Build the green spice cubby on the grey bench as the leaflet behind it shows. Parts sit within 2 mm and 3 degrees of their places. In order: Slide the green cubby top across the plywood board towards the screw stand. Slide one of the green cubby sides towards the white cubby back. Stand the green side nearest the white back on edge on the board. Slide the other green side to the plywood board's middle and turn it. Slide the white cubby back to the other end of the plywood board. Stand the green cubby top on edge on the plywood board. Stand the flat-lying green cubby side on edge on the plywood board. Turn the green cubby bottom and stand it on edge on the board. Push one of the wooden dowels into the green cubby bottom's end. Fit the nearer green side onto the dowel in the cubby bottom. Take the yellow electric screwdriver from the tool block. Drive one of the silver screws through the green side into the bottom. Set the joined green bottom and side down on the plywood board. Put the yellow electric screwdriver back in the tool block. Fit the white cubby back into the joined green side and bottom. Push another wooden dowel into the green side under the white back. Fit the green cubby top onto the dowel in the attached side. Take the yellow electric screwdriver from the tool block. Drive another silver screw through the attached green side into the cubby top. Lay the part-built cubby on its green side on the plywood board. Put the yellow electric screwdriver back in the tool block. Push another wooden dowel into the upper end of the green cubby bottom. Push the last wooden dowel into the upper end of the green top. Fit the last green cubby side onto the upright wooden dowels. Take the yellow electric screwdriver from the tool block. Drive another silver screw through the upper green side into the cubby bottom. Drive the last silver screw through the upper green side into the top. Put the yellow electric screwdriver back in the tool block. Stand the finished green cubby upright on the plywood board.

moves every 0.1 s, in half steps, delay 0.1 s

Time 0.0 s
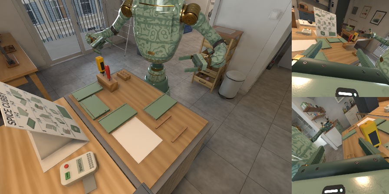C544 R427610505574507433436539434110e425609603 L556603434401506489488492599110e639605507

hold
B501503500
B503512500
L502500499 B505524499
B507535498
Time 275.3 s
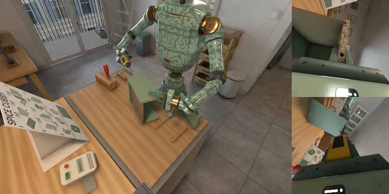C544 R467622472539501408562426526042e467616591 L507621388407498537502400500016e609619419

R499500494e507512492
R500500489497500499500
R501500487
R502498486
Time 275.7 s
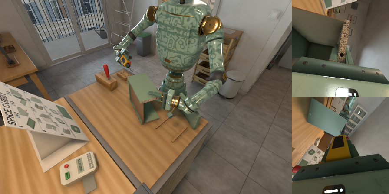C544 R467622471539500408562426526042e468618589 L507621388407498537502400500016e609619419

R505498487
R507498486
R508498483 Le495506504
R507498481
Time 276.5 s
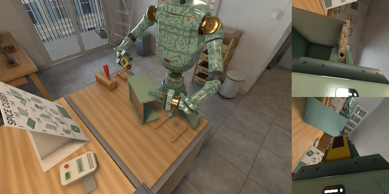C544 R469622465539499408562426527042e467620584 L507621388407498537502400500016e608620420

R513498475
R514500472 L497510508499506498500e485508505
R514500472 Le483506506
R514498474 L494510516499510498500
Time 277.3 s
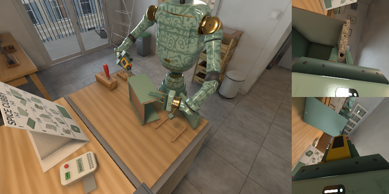C544 R470622462538499408562426527042e467621582 L508621386407497536502400499016e605622422

hold
hold
hold
hold
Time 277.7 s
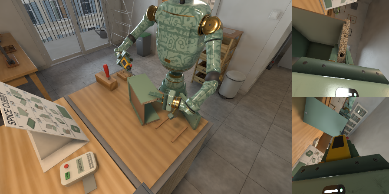C544 R470622462538499408562427527042e467621582 L507621386407498537502400499016e605622422

hold
R515498480
hold
hold
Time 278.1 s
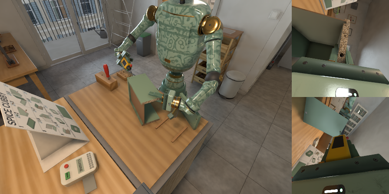C544 R470622462538499408563427526042e467621582 L507621386407498537502400499016e605622422

hold
R513498481
R513498481
hold
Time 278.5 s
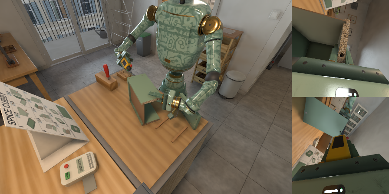C544 R470622461538499408563427526042e467621581 L507621386407498537502400500016e605622422

R515498480
hold
hold
hold
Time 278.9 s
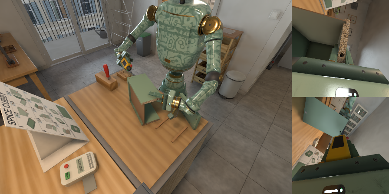C544 R470622461538499408563427527042e467621581 L507621386407498537502400499016e605622422

hold
R513498481
hold
R516498482
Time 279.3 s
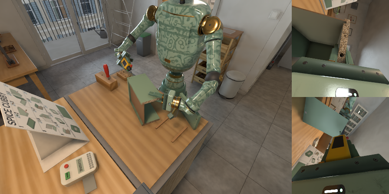C544 R470622461538499408563427527042e467621581 L507621386407498537502400500016e605622422

hold
R514498483
R513500481
hold
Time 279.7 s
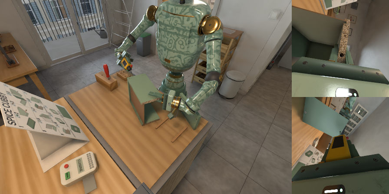C544 R470622460538499407563427526042e467621581 L507621386407498537502400499016e605622422

hold
R514498483
R513498481
R513498481
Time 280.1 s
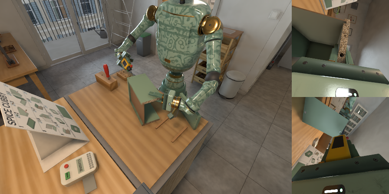C544 R471622460538499408563427527042e467622580 L507621386407498537502400500016e605622422

hold
R514498483
R514498483
R513498481
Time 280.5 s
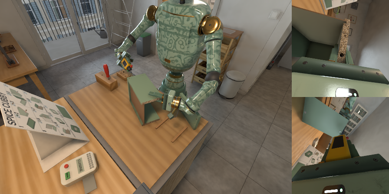C544 R471622460538499408563427527042e467622580 L507621386407498537502400499016e605622422

hold
R513498481
hold
R515498480
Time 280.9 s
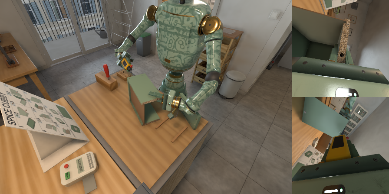C544 R471622459538499408563427527042e467622580 L507621386407498537502400499016e605622422

hold
hold
hold
hold
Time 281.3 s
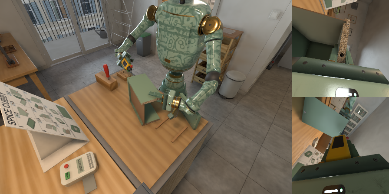C544 R471622459538499408563427527042e467622579 L507621386407498537502400499016e605622422

R513498481
R515498480
hold
hold
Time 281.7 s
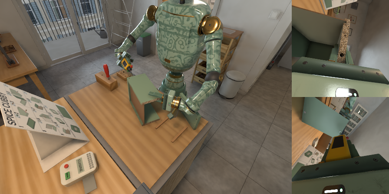C544 R471622459538499408563427527042e467622579 L507621386407498537502400499016e605622422

hold
hold
R515498480
hold
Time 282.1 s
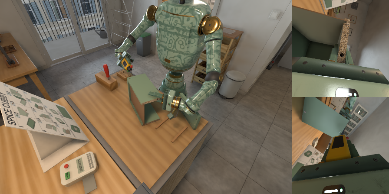C544 R471622459538499407564428527042e467622579 L507621386407498537502400499016e605622422

hold
hold
hold
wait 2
R515498480
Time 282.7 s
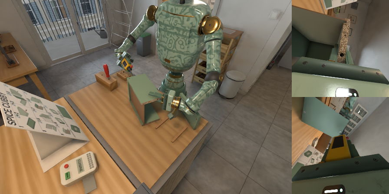C544 R471622459538499407564428527042e467622579 L507621386407498537502400499016e605622422

hold
hold
hold
hold
hold
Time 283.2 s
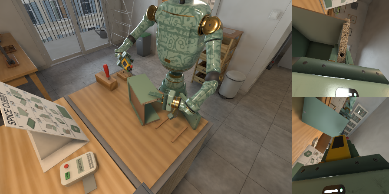C544 R471622458538499407564428527042e467622579 L507621386407498537502400499016e605622422

hold
hold
hold
hold
hold
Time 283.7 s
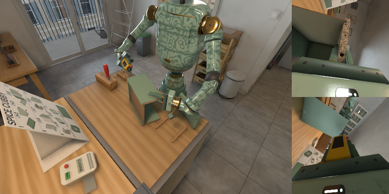C544 R471622458538499407564428527042e467622579 L507621386407498537502400499016e605622422

R518500481
hold
hold
hold
hold
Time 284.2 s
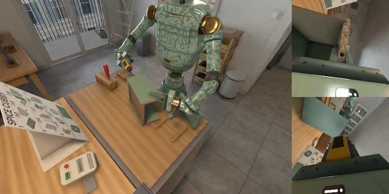C544 R471622458537499407564428527042e467622579 L507621386407498537502400499016e605622422

hold
hold
hold
hold
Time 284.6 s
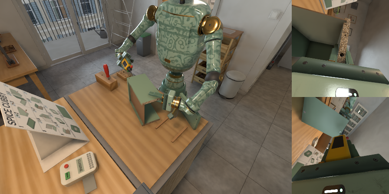C544 R471622458537499407564428527042e467622579 L507621386407498537502400499016e605622422

R512498488
R508498499
R501498517
R490498537502496499500
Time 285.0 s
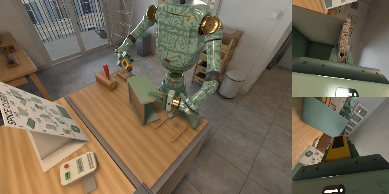C544 R471622459537500407563427526042e467622579 L507621387407498537502400500016e605622422

R483498549505492506500
R474498549509494516500
R473496538518490529500
R475490527527484540500
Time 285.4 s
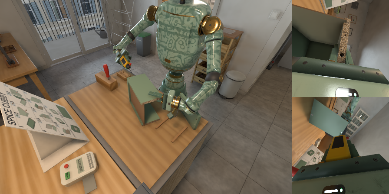C544 R467622468541508409567430525042e465617586 L507621387407498537502400500016e605622422

R468482521532480547500 L495508513499506498500
R463476521532478547500 L493504519497506497500e490508507
R459468521534476546500 L488494532490506493500e494512511
R453464523534474546500 L481480546481504491500e504508509
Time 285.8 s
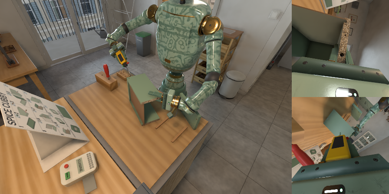C544 R461619473546542422584450522042e453600587 L507621388407499538501400500016e604622422

R449460523534472546500 L476466559470504487500e517498499
R447462519532470542500 L472462570465504485500e516492493
R441464516532468542500 L469462578461504482500e512488488
R437468515531466541500 L469466582461506482500
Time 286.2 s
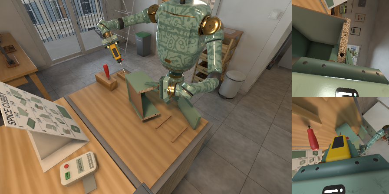C544 R450611477541573445591472531042e445588577 L502612399408515536492402520016e607623423

R435476512531464541500 L467474583462506484500
R433482506531462541500 L466480585464506483500
R429494499529460540500 L466486585464506483500
R425508494528458538500 L467492587461506482500
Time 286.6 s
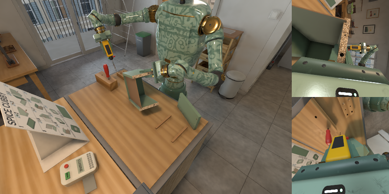C544 R436607480527593474586489550042e441577562 L495605415410534529481412544016e607619419

R425522490525458537500 L467498587461506482500
R433530487522460534500 L467504587464506483500e437490496
R448530486516468526500 L469512586464504483500e427494504
R466522489510478517500 L469518586464504483500e423492509
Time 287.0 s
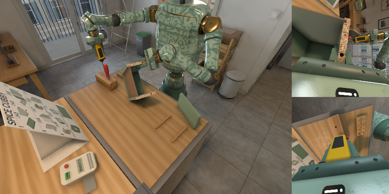C544 R420612478507600496570498572042e442573547 L487603433416550519473429565016e596615416

R486512493 L470524584464504483500e421492516
R500504496501496502500 L471530581464504483500e418492524
R504500498500498500500 L472536579464502483500e418494533
L472540574464502483500e421496540
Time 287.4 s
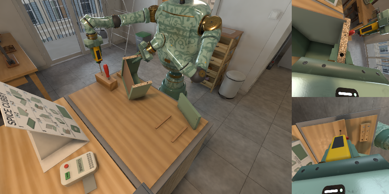C544 R417614477501600499565500576042e443574542 L480606450422562504466452581016e579613419

L475546571466502483500
L477550565467502484500
L480550557467500486500
L483548549472500486500
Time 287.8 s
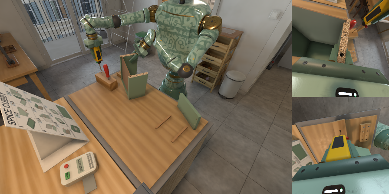C544 R417614477501600499565500576042e443574542 L474614466429570488463478590016e562612429

L488542536478500490500
L492536526481500493500
L495528518487498495500
L496518515492498497500
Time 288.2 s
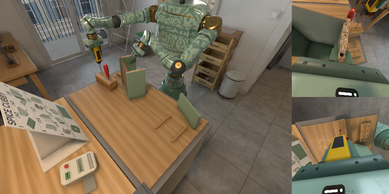C544 R417615477501600499565500576042e443574542 L471622473435572476462496592016e553611438

L500510509496500500500
L502504504
hold
hold
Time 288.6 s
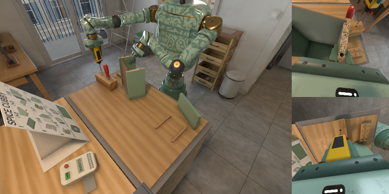C544 R417614476501600499565500576042e443574542 L470624475436572474462499592016e551611440

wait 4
R501496502
hold
hold
hold
L501498502500500500500
hold
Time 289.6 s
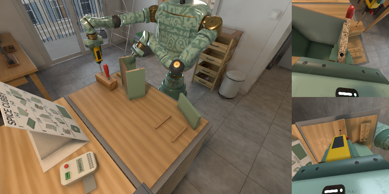C544 R417614477501600499565500576042e443574542 L470624475436572474462499592016e551611440

hold
hold
L503498501
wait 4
R503500501 L503498501500500500528
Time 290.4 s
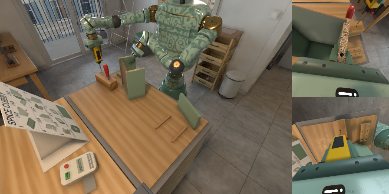C544 R417614477501600499565500576042e443574542 L470624475436573474462499592016e551611440

R502506504
R500512504 L502500504
R500516504 L502500504499500503500
R499520503501500502500 L501488502
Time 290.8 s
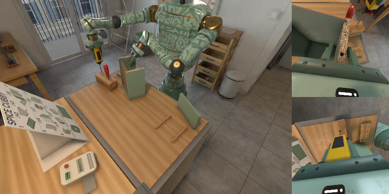C544 R417616477501600499565500576042e443575543 L470624475436573474462499592044e551611440

R501526502 L503468501
R503534501 L501440502
R503542501 L500418500
R502546499 L500416500
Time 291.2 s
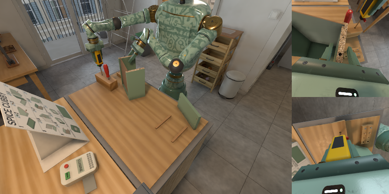C544 R417622478500600500565500576042e444579543 L470617475435572474462499592044e549610441

R502548499 L501424502
R504540500 L501450502
R503528501 L502476499e488482499
R502514499 L502492499e495488494
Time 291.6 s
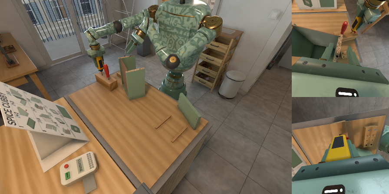C544 R417633478500600500565500576042e445584544 L470602475435572474462499592044e544604444

R502506499 Le498494496
hold
hold
hold
